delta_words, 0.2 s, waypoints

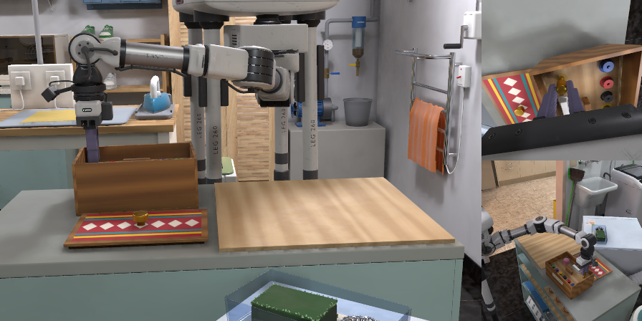R -317 272 1223, 0 100 1, -14 -1 99, 19. Base. Camera 390, 0 23 97, 100 2 0

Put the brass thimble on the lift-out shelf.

R down 12 tipnear 1 close 19 B500500500
